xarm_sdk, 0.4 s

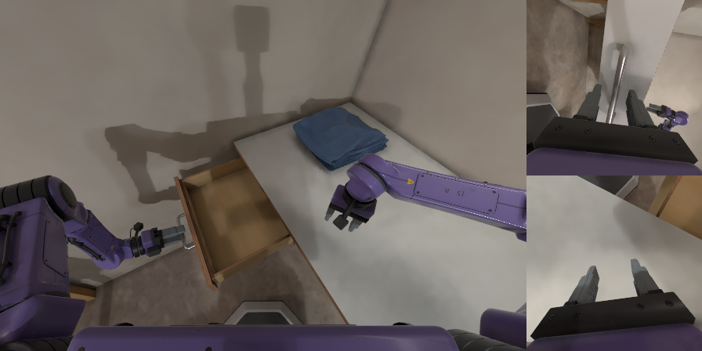R 376 -223 901, 0 0 -100, 49 87 0, 58. L 411 304 720, 44 -85 -30, 14 -26 96, 46. Base. Head 0 52. Camera 126 0 1426, 62 0 -78, 0 -100 0
right.set_servo_cartesian([375.7, -223.1, 901.5, -179.8, 0.0, 150.9])
right.set_gripper_position(528)
left.set_servo_cartesian([410.9, 304.3, 720.0, 107.2, 0.0, 27.5])
left.set_gripper_position(413)
base.move(0.0, 0.0, 0.0)
head.move(-0.1, 51.6)

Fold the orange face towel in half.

right.set_servo_cartesian([375.4, -222.9, 901.7, -179.8, 0.1, 150.9])
left.set_servo_cartesian([389.7, 333.5, 762.5, 111.0, 3.1, 29.5])
base.move(-0.2, 0.0, 0.0)
head.move(0.0, 51.6)
